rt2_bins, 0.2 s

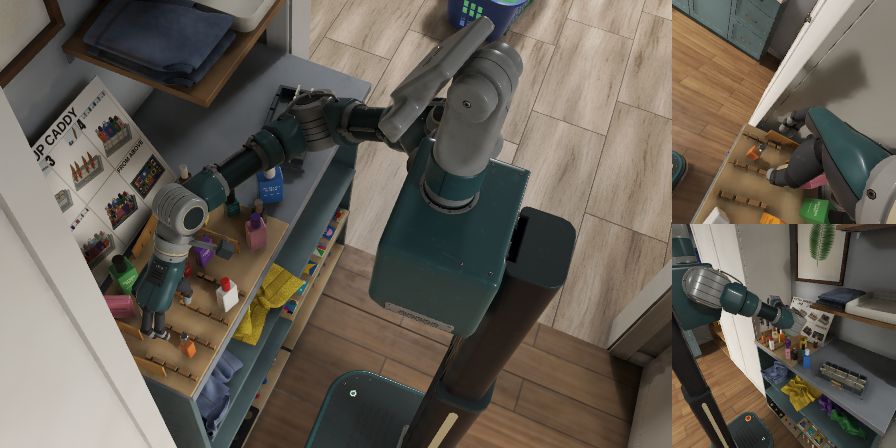R 448 146 144, -9 1 -100, 13 99 0, 62, tips 15 8 124, 24 85 125, 7 85 125, -10 40 66, -21 39 59. Base. Camera 42 571 1321, 15 -52 -84, -93 -36 6

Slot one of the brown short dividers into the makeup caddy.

0 141 158 113 128 138 144 89 128 128 128 128 128 128 128 128 128 128 128 128 128 128 128 128 128 128
